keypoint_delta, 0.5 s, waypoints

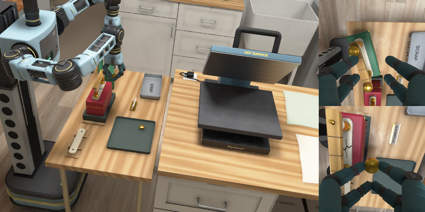R -140 865 1307, 0 100 0, 100 0 1, 18, tips 19 -17 130, 19 17 131, -19 5 127, -19 -6 127. L -182 836 1638, 0 100 0, 99 0 -13, 44, tips 19 30 131, 19 -30 131, -19 -30 131, -19 30 131. Base. Camera 1090, 5 61 79, 100 -9 0

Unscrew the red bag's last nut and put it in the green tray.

R543577447524499515479499480t500516494i500475489m500489494r500512494 L500500500504500499495500500t500500500i500500500m500500500r500501500 B500500500
